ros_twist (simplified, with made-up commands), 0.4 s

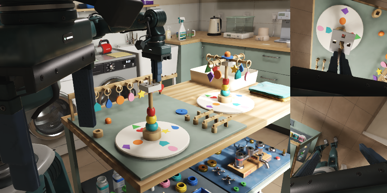R 339 -271 1237, 0 0 -100, 0 -100 0, 110. L 299 425 1105, 0 0 -100, -77 64 0, 7. Base. Camera 488 -490 1372, -23 91 -34, 97 23 -5

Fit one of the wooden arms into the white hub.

right_twist: {linear: {x: 0.000, y: 0.000, z: 0.000}, angular: {x: 0.00, y: 0.00, z: 0.00}}
right_gripper: {position: 0.110}
left_twist: {linear: {x: 0.000, y: -0.001, z: -0.005}, angular: {x: 0.00, y: -0.02, z: 0.00}}
left_gripper: {position: 0.000}
cmd_vel: {linear: {x: 0.000, y: 0.000}, angular: {z: 0.000}}
